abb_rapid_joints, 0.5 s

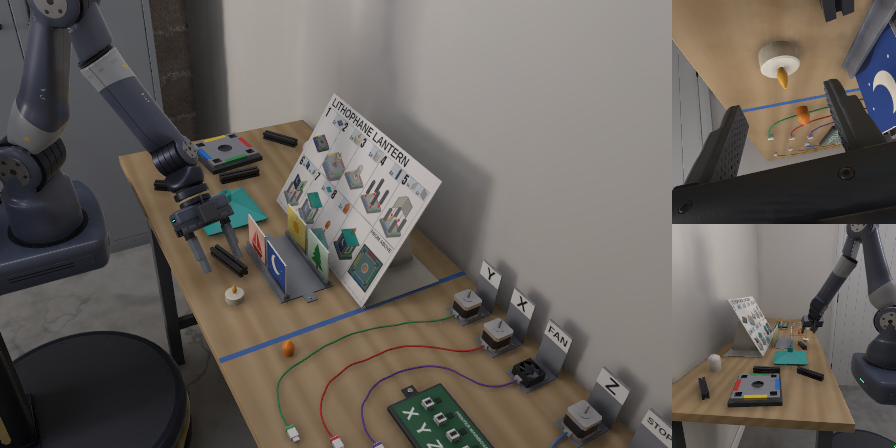R joints 34 29 118 -91 27 -54, 345 -318 76, 14 -65 -75, 98 21 0, 60. Torso joints 474. Base. Camera 71 -1211 850, 41 69 -59, 88 -48 5
MoveAbsJ [34.5,28.8,118.4,-90.7,27.0,-54.1], vmax, fine, tool0;
g_MoveTo 60.3;
Set_torso [473.6];
Set_base [0.0,0.0,0.0];

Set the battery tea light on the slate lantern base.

MoveAbsJ [35.7,31.3,117.3,-94.5,26.6,-51.2], vmax, fine, tool0;
Set_base [-0.1,0.1,0.0];
